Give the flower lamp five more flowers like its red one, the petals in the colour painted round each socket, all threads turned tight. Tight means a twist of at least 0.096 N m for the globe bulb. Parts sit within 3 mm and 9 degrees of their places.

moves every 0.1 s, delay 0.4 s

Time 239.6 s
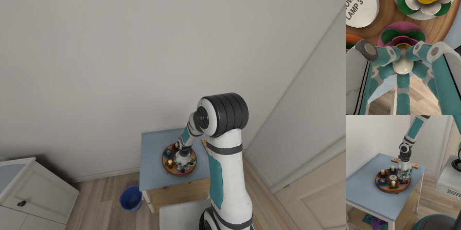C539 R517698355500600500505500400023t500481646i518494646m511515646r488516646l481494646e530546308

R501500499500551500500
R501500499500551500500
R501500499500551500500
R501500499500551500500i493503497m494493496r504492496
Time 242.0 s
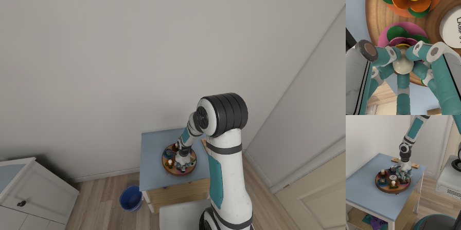C539 R517698354500600500598500520022t500481646i518494646m512515646r489516646l482493646e530546308

R501500499499551500500
R501500499499550500500
R501500499500536500500
hold
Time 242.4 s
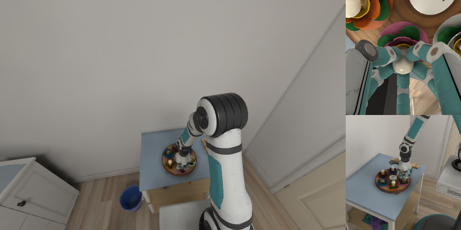C539 R517699355500600500583500445022t500481646i518494646m511515646r488516646l481493646e530546308

R501500499500503500500
hold
hold
R501500499500499500500i492502496m495494497r504493496l507502497
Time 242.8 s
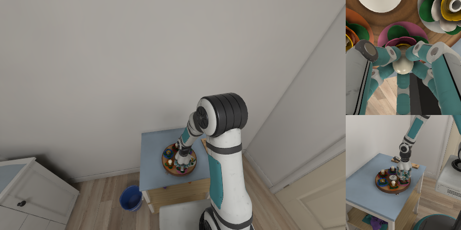C539 R517699355500600500545500411022t500481646i518494646m511515646r488516646l481493646e530546309

R501500499500498500500t500503499i497501499m498497499r502497499l503501499
R501500499500497501500t500499500i501500500m501500500r500501500l500500499
R501500499500492501500l499500500
R501500499501475500500m500501500r500501500
R500500499501458500500t500499500i501500500m500501500r499501500l499500500
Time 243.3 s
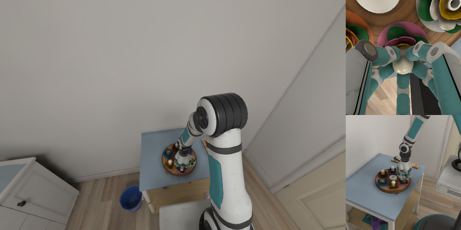C539 R517699355500600500545500411023t500481646i518494646m511515646r488516646l481493646e530546309

R500500499500450500500t500498500i502499500m501502500r499502500l498500500
R501500499500449500500t500496500i503498500m503503500r498503500l497499500
R501500499500449500500
R501499499500449500500t500499500
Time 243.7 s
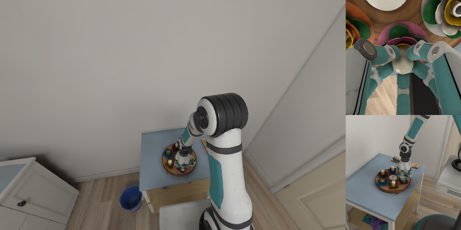C539 R517699355500600500567500426026t500479646i519494647m512517646r487517647l480493646e530546309

R501499499501449501500i502499500l499500500
R501499499501449501500t500499500
R501499499500449500500t500499500i501500500
R501499499500448500500
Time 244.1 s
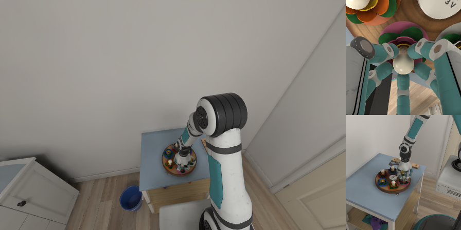C539 R517699354500600500600500495033t500476646i522493647m514519646r486520647l477492646e530546309

R501500499500449500500
R501500499500449500500
R501499499500449500500
R502499499501449500500
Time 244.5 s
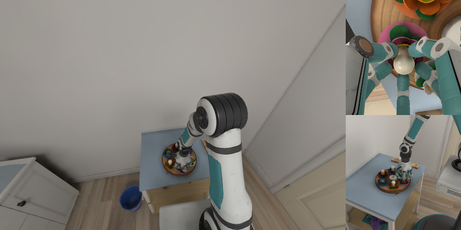C539 R517699354500600500574500567034t500475646i524492647m515520647r485520647l477492646e530546309

R502499499501449501500l499500500
R501499499500449500500
R501500499500449500500
R501500499500449500500
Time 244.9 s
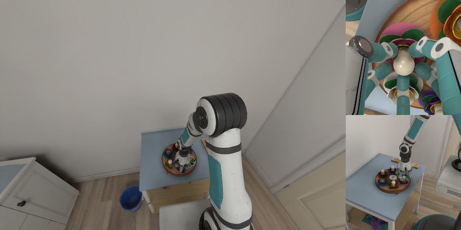C539 R517699354500600500504500600034t500475646i524492647m515520647r485520647l477492646e530546309

R502499500500449500500
R501499500500449500500
R501499499501449500500
R501499499501449500500
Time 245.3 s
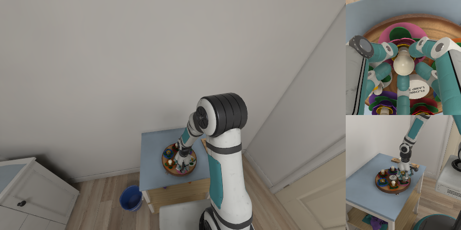C539 R517699354499600500433500574034t500475646i524492647m515520647r485520647l476492646e530546309

R501499499500449500500
R501500499500452500500
R501500500500470500500
hold
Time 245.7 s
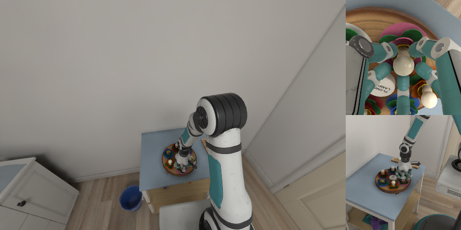C539 R518699354500600500400500504034t500475646i524492647m515520647r485520647l476492646e530546309

R501499499
hold
Rt500501500i498500500m499499500r501499500l501500500
Rt500504500i495501500m497496500r503496500l504501500
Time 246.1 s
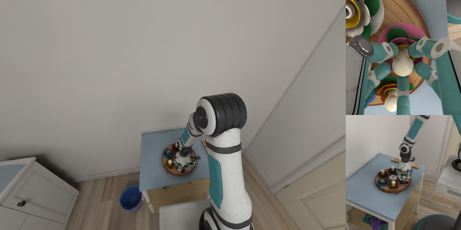C539 R518699354500600500413500451034t500475646i524492647m515520647r485520647l476492646e530546309

Ri495502500l507503500
Rt500504500i495502500m497496500r503496500l504502500
Rt500504500i495502500m497496500r501500500l504502500
Rt500504501i498501500m499500500l499500500
Rt500501499i497501498m498497498r503496498l503501498
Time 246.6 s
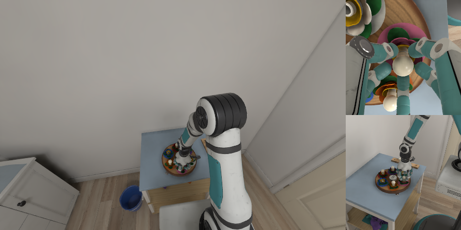C539 R518699354500600500413500451029t500477646i521493647m513518647r487518647l478493646e530546309

Rt500504497i492502495m495493495r506491495l508503495
Rt500507495i488504493m492489493r509488493l513504494
Rt500508496m492489493r509488493l513504494
R501498499500503501500
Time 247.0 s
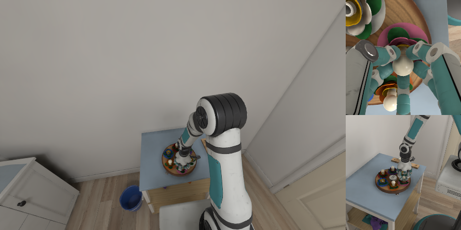C539 R518699354500600500413500451025t500481647i518494647m512517647r487518647l480493647e530546309

R501498499500522501500i488504494
R501498499500541500500
R501498499500550500500r507489493
R501498499500552500500
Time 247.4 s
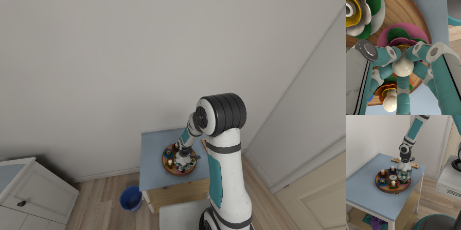C539 R518699354499600500412499453023t500481646i517494646m512515646r488516647l481494646e530546309

R501498499500552500500
R501498499500551500500
R502498499499551500500
R502498499499552500500
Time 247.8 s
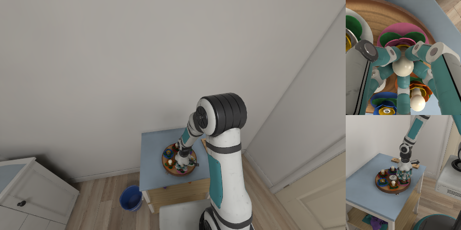C539 R517700354499600500402499521023t500481646i517494646m512515646r489516647l481494646e530546309

R501498499500552500500
R501498499500551500500
R502498499500551500500i488505493m491491493
R502498499500552500500
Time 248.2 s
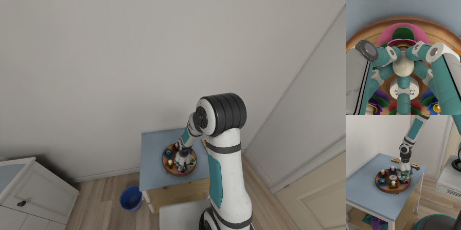C539 R518700354500600500446500584023t500481646i517494647m512515646r489517647l481494646e530546309

R501498499500552500500
R501498499500552500500m490491494r505488494
R502498499500551500500
R502498498500551501500
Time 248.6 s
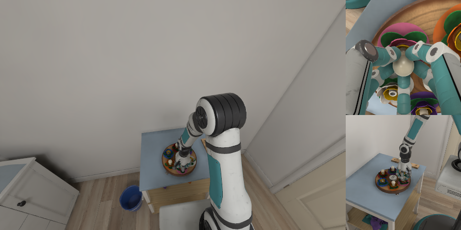C539 R517700354500600500522500597023t500481646i517494647m512515646r489516646l482494646e530546309

R502498498500552501500
R502498498499552500500
R501498498499552500500
R501498498500552500500
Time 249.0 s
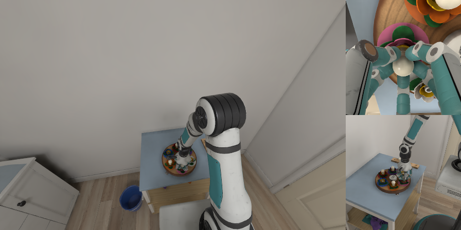C539 R517700354499600500585500553023t500481646i517494646m512515646r488516647l482494646e530546309

R501498498500551500500
R501498498499551500500
R501498498499552500500
R501498498500548500500
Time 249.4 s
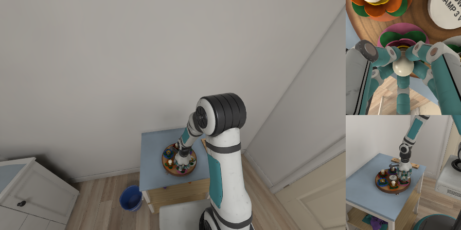C539 R517700354499600500597501476022t500481646i517494646m512515646r488516647l481494646e530546309

R501498498500530500500
hold
hold
hold
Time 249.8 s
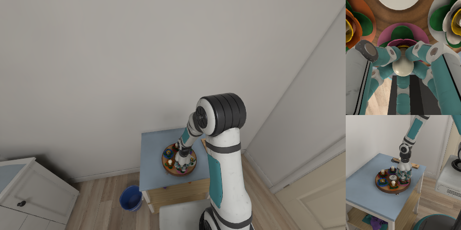C539 R517700354499600500553500415022t500481646i517494646m511515646r488516647l481494646e530546309

Rt500504498i494503497m496496497r503494497l506502497
R501498499500498500500t500501500i499500500m500499500r500499500l501500500
R501498499500497500500t500499500i501500500m500501500r500501500l499500500
R501498499500493500500m500501500r500501500
R501499499500475500500t500499499i501500499m500501499r500501499l499500499
R500499499500458500500m501501499r499501499
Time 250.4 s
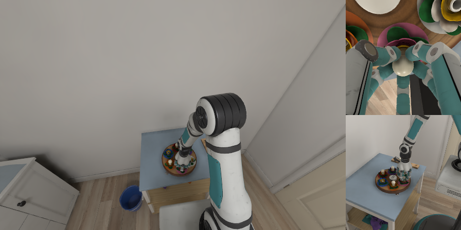C539 R517700354499600500546500411023t500481646i518494647m512515647r488516647l481493646e530546309

R500499499500451500500t500496500i503498500m502503500r498503500l496499500
R501499499500449500500i503498500m502502500l497499500
R501499499500449500500t500498500
R501499499501449501500i502500500m501501500l499500500
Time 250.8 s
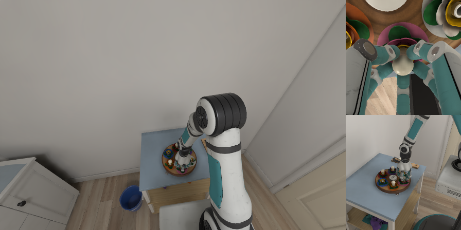C539 R517700354500600500568500427027t500479646i520494647m512517647r487517647l479493646e530546309

R501499499501449501500
R501499499500449500500t500499500i501500500
R501499499500449500500
R501500499500449500500
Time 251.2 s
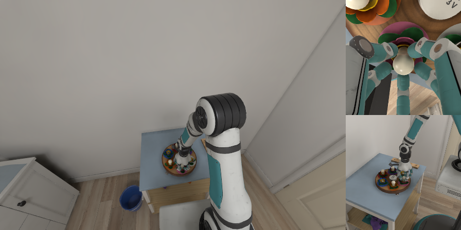C539 R517700354500600500600500496033t500475646i523492647m514519646r485520647l477492646e530546309

R501499499500449500500
R501499499500449500500
R502499499501450500500
R502499499500450501500
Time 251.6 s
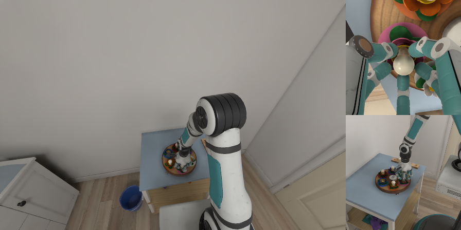C539 R517700354500600500574500567034t500475646i524492647m515520647r485520647l476492646e530546310

R501499499500449500500
R501499499501449500500
R501499499500449500500
R501499499500449500500
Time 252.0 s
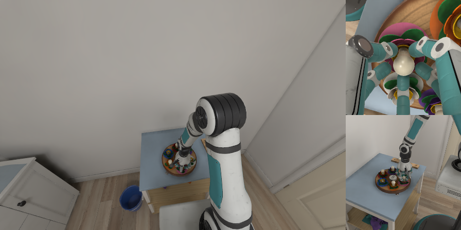C539 R517700354500600500505500600034t500475646i524492647m515520647r485520647l476492646e530546309

R501500499500449500500
R501499499500449500500
R501499500500449500500
R501499500501449501500
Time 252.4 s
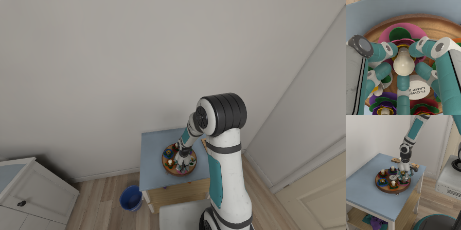C539 R517699354500600500433500574034t500475646i524492647m515520647r485520647l476492646e530546309

R501499499501449501500
R502499499500453500500
R501499499500471500500
hold
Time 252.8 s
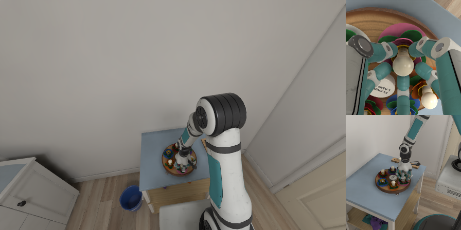C539 R517700354500600500400500505034t500475646i524492647m515520647r485520647l476492646e530546310

hold
R501499499500500500500
Rt500501500i498501500m499499500r502498499l501501500
Rt500504500i495502500m497496500r504495499l504502500
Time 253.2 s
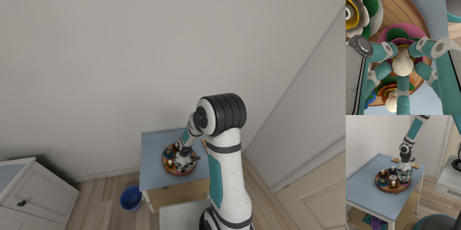C539 R517700354499600500412499452034t500475646i524492647m515520647r485520647l476492646e530546309

Rt500508500r503496500
Rt500504500i495502500m497496500r503496500l504501500
Rt500504500i495502500m497496500r500501500l505501500
Rt500502499i497501499m498498499r502497498l502501499
Rt500505497i494502496m496494496r505493496l506502496
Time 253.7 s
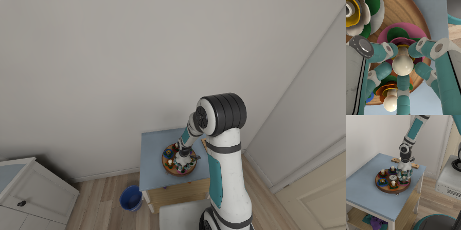C539 R517700354499600500412499452029t500477646i521493647m513518647r487518646l478493647e530546309

Rt500506497i492502495m495493495r506491495l508503495
R501499499500504500500
R502499499500522500500
R502499499500541500500
R501499499500550500500m495493496l509502496
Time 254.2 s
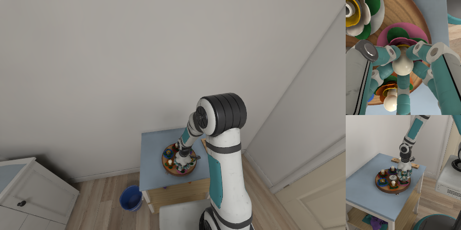C539 R517700354499600500412499452024t500480646i518494647m511516647r488517647l480494646e530546310

R501499499500552500500t500506497i491503495m494492495r506490495l510502495
R502499499500552500500t500507496i490503495m493491494r506489494l511502495
R502499499500551500500t500508496i489504494m492491494
R501499499499551500500
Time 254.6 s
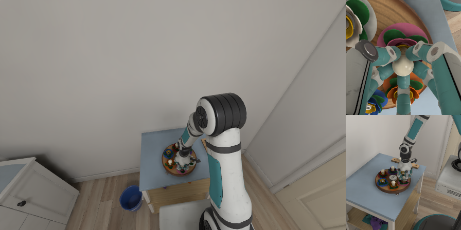C539 R518700354499600500400499492023t500481646i518494646m512515646r489517646l480494646e530546310

R501499499499552500500
R502499499500552500500
R502499499500552500500
R501498499500552500500
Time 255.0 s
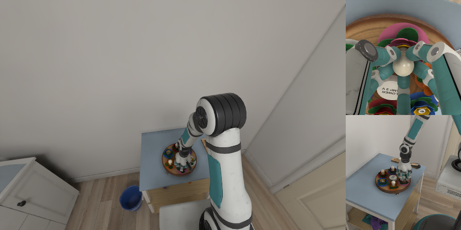C539 R518700354500600500425500566023t500481646i518495646m512516646r489517646l481494646e530546310

R501498499500551500500
R502499498500551500500
R502499498499552500500
R501499498499552500500
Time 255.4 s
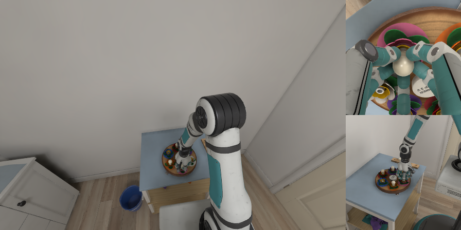C539 R517700354500600500495500600023t500481646i518495646m512516646r489516646l481494646e530546310

R501499498500551500500
R502498498500551500500
R502498498500552500500
R501499498500552500500
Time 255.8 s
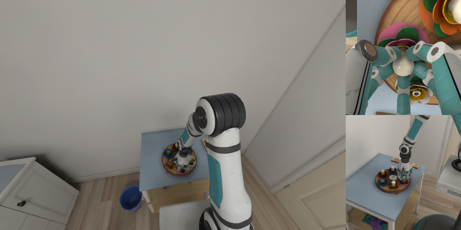C539 R517700354500600500567500574023t500481646i518495646m512515646r489516646l481494646e530546310

R501499498500551500500
R501498499500552500500
R501499499500552500500
R501499499500551501500
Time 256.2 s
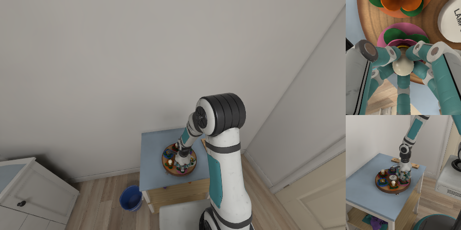C539 R517700354500600500600500504023t500481646i518494646m512515646r489516646l481494646e530546310

R501498499500548501500
R501498499500530500500
hold
R501498499500501500500t500507497i491503496m493493495r504491496l508503496
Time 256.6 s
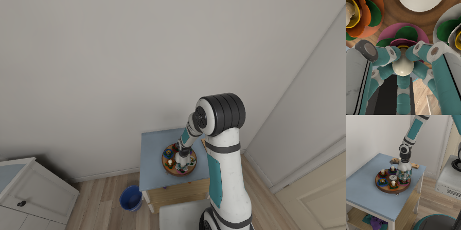C539 R517700354500600500573500432023t500481646i518494646m512515646r489516646l481494646e530546310

Rt500505498i493502497m494494496r503493497l507503497
Rt500504498i495502497m496495497r503494497l505502497
R501499499500499500500t500502499i498501499m499498499r501498499l502501499
R501499499500498500500t500500499i500500499m501500500r500500499l500500499
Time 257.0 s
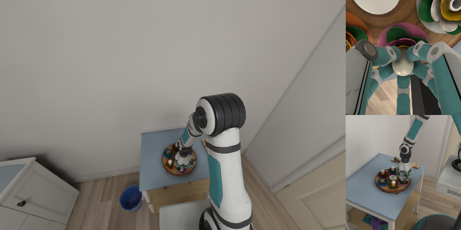C539 R517700354500600500544500410023t500481646i518494646m511515646r488516646l481494646e530546310

R501499499500497500500m500501500r500501500
R501499499500493500500t500499500i501500500m500501500l499500500
R500499499500476500500m501501500r500501500
R500499499500459500500t500497500i503499500m502502500r498503500l497499500
R501499499500451500500t500497500i503498500
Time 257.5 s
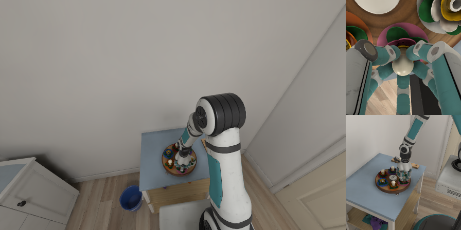C539 R517700354500600500546500411025t500479646i519494646m512516647r488517646l480493646e530546310

R501499499500449501500l498499500
R501499499500449501500i502499500m501502500l499500500
R501499499501449500500
R501499499501449500500
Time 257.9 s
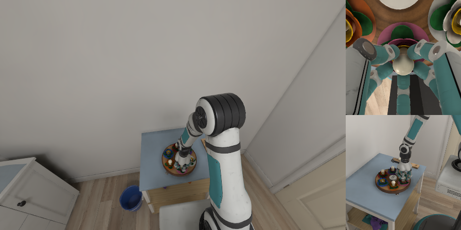C539 R517700354500600500580500440029t500477646i521494647m513518647r487519646l478493646e530547310

R501499499500449500500
R501499499500449500500t500499500
R501499499500449500500
R501499499500449501500
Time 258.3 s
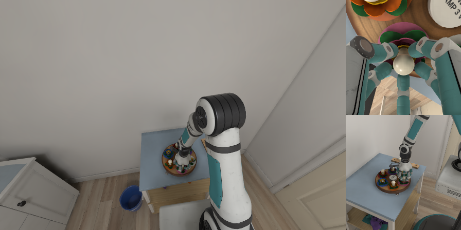C539 R517700354500600500599500514033t500476647i523492646m514520647r486520647l477492646e530546310

R501499499500449501500
R502499499501449500500
R502499499501448500500
R501499499500448500500
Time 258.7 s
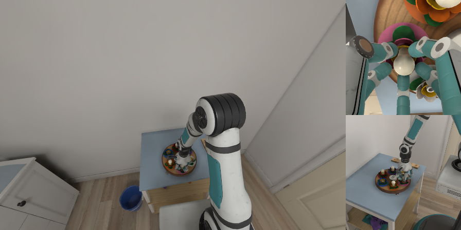C539 R517700354500600500560500580034t500475647i524492646m515520647r486520647l477492646e530546310

R501499499500449500500
R501500499500449500500
R501499499500449500500
R501499500501449500500
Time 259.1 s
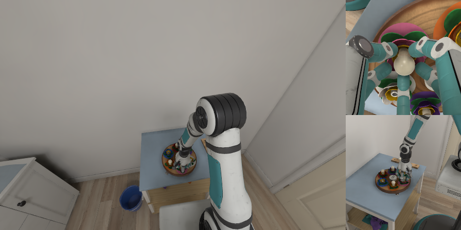C539 R517700354499600500485500599034t500475647i524492646m515520647r486520647l477492646e530546310

R501499500501449500500
R501499499500449500500
R501499499500449500500
R502499499500449500500
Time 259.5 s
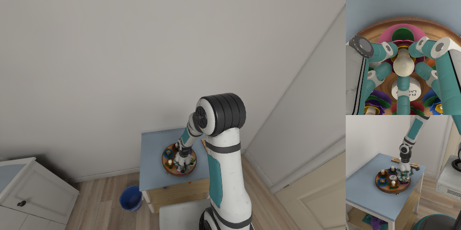C539 R517700354500600500420500560034t500475647i524492646m515520647r486520647l477492646e530546310

R501499499500453500500
R501499500501471500500
R501499500501490500500
R501499499
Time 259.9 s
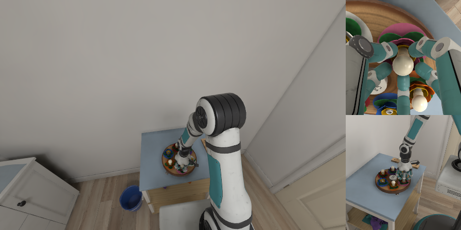C539 R517700354500600500401500485034t500475647i524492646m515520647r486520647l477492646e530546310

hold
Rt500502500i499501500m499499500r501498500l501500500
Rt500505500i496502500m497496500r503496500l504501500
Rr503496500
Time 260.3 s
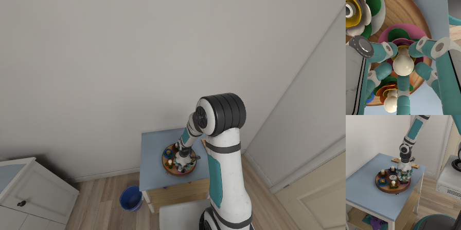C539 R518700354500600500413500452034t500475647i524492646m515520647r486520647l477492646e530546310

Rt500505500i495501500m497496500r503496500l504501500
Rt500505500i495501500m497496500r500499500l504502500
Rt500501500i499500500m499498499r501498499l501501500
Rt500503498i495502497m496495496r505494496l505502497
R501500499t500506496i492503495m494492494r507490494l509503495
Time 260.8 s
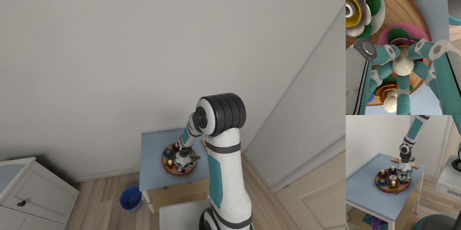C539 R518700354500600500412500452026t500480647i520494647m512517647r487517647l480493647e530546310

R501500499500503501500r506491495
R501499499500522501500t500505497
R501499499499542500500m494493496
R501499499499551500500
R501499499500552500500t500506497i492503496m493492495r507491495l509503495
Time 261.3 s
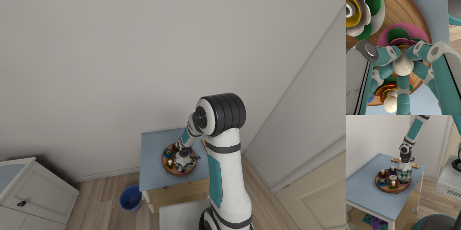C539 R518700354500600500412500452023t500481646i518494646m512516646r488516647l481494646e530546310

R501499499500552500500t500507496i491503495m492491494r507490494l511503494
R501499499500552500500i490504495m492490494r507489494
R502499499500553500500
R501498499500553500500t500507497
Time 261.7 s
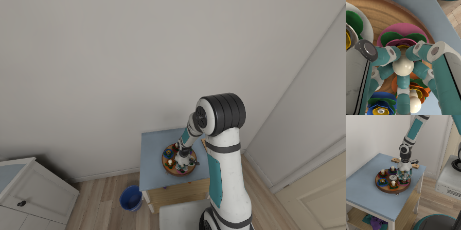C539 R517700354499600500401499513023t500481646i518494646m512516646r488516647l481494646e530546310

R501498499499552500500
R501499499499552500500
R501499499500553500500
R501498498500552500500
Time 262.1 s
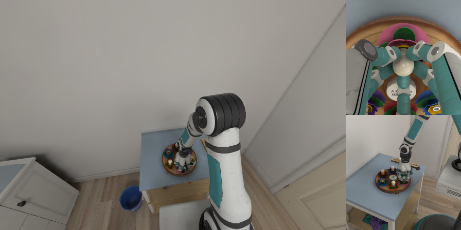C539 R517700354500600500441500581023t500481645i518494646m512516646r489516646l481494646e530546310

R501498498500552500500
R501499499500553500500
R501499499500553500500
R501498499500552500500
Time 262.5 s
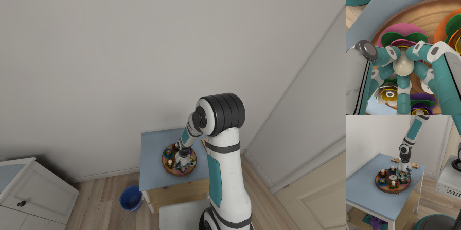C539 R517700354500600500517500599023t500481646i518494646m512515646r489516646l481494646e530547310

R501498499500552500500
R501499499500552501500i490504494m491491494
R501499499500552501500
R501498499500551500500
